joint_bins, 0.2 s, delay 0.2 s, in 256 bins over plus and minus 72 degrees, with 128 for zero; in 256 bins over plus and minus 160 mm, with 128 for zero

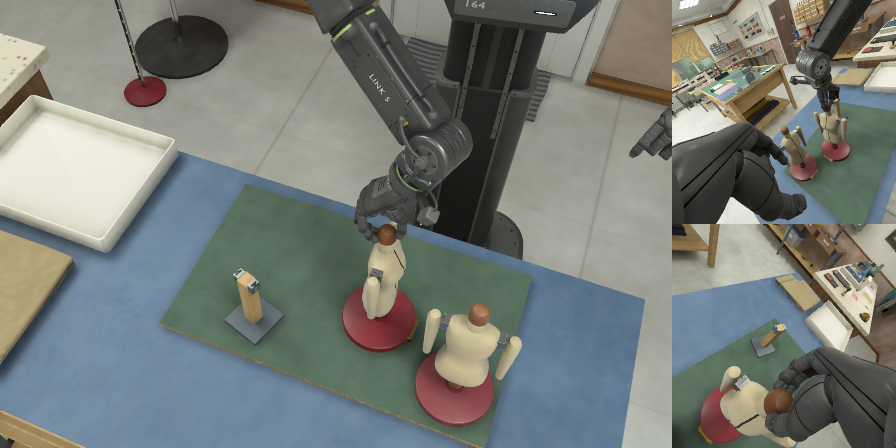R joints 114 16 -134 90 104 -77 152, 533 -140 292, 0 22 -98, -1 -98 -22, 24, tips 11 20 104, 20 55 105, 5 57 105, -9 36 47, -18 35 43. L joints 135 71 -122 122 116 -52 15, 433 190 464, -18 -26 -95, -82 57 0, 24, tips 12 -14 104, 13 -64 106, 5 -37 62, -8 -34 56, -18 -33 50. Torso joints 872. Base. Camera 1134 -91 1149, -57 -12 -81, -20 98 0

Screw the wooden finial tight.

129 131 128 135 117 134 111 76 128 116 130 129 132 129 128 134 130 128 128 128 128 128 128 128 128 128 128 128 128 128 77 128 128 128 128 128 128 128 128 128 128 128 128 128 128 128 128 128 128 128
